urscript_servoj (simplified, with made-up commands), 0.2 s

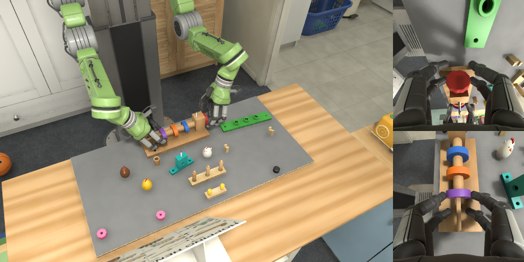R joints 0 -23 63 51 71 -113 38, 451 -59 48, -3 56 -83, 100 1 -3, 43, tips 18 -30 147, 18 30 147, -18 22 145, -18 -22 145. L joints 4 -16 39 82 65 -128 -136, 451 143 52, 5 -32 -95, 100 -3 7, 36, tips 18 26 147, 18 -26 146, -18 -30 147, -18 30 147. Torso joints 762. Base. Camera 1131 -249 869, -59 30 -75, 43 90 2
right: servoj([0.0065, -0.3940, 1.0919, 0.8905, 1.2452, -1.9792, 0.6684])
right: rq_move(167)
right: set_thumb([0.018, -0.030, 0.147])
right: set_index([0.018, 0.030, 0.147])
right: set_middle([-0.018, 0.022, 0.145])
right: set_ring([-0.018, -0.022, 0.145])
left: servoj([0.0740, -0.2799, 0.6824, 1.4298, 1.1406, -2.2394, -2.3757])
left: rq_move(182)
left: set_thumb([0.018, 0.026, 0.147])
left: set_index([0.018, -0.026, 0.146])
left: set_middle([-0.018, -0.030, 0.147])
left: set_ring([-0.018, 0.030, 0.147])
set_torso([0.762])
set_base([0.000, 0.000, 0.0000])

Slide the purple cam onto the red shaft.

right: servoj([0.0082, -0.3940, 1.0913, 0.8906, 1.2472, -1.9793, 0.6662])
right: rq_move(198)
right: set_thumb([0.018, -0.022, 0.145])
right: set_index([0.018, 0.018, 0.144])
right: set_middle([-0.018, 0.019, 0.145])
right: set_ring([-0.018, -0.020, 0.145])
left: set_index([0.018, -0.026, 0.147])
left: set_middle([-0.018, 0.010, 0.130])
left: set_ring([-0.018, -0.010, 0.130])
set_base([0.000, 0.000, -0.0001])
